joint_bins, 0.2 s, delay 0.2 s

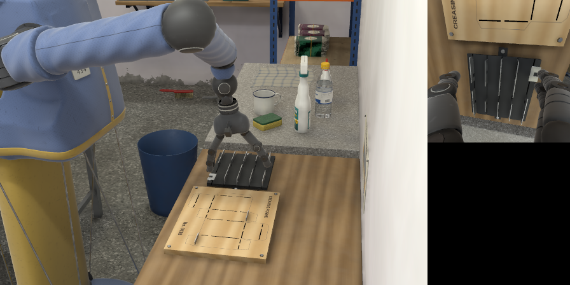R joints 107 8 -114 119 -64 -3 9, 585 103 70, 13 3 -99, -98 -16 -13, 152, tips 0 -92 177, 15 90 178, -15 90 178. Torso joints 712. Base. Camera 1135 -1424 936, -34 83 -44, 93 36 -4

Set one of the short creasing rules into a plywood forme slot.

126 128 126 127 129 125 128 255 128 128 128 128 128 128 128 128 128 128 128 128 128
